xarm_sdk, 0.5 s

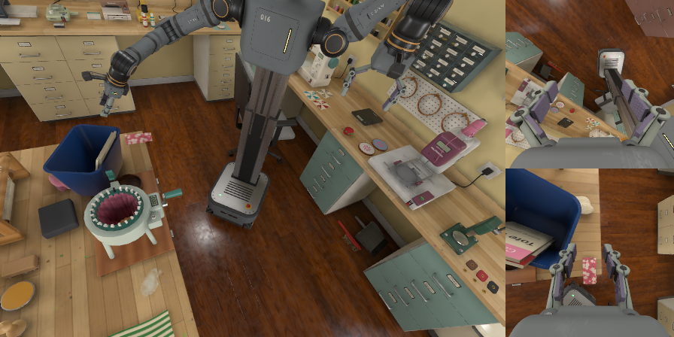R 468 -544 1097, 23 -46 -86, -74 -66 16, 48. L 402 338 1443, 0 0 -100, 0 -100 0, 106. Camera 1027 166 1756, -64 -7 -77, -32 93 18
right.set_servo_cartesian([467.7, -544.0, 1097.5, 169.6, -29.5, -43.1])
right.set_gripper_position(385)
left.set_servo_cartesian([401.8, 337.6, 1442.9, 179.9, 0.0, 0.0])
left.set_gripper_position(850)

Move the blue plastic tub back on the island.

right.set_servo_cartesian([498.1, -539.5, 1086.0, 188.2, -18.4, -65.6])
left.set_servo_cartesian([401.7, 337.6, 1442.9, 179.9, 0.0, 0.0])
